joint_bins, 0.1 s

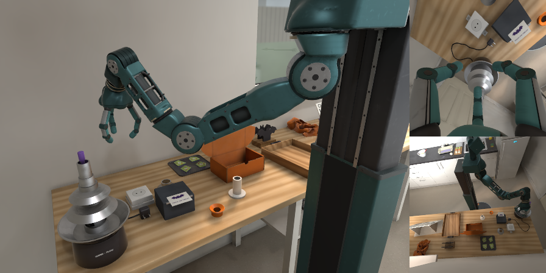R joints 35 55 91 -25 -106 -156, 504 -355 1107, 7 -6 -100, -27 96 -8, 65, tips 0 -41 152, 35 20 152, -35 20 153. Torso joints 665. Base. Camera 548 474 1387, -35 -86 -36, -92 39 -3

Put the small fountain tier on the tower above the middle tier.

135 120 130 132 133 129 112 128 128 128 128 128 128 128 128 128 128 128 128 128
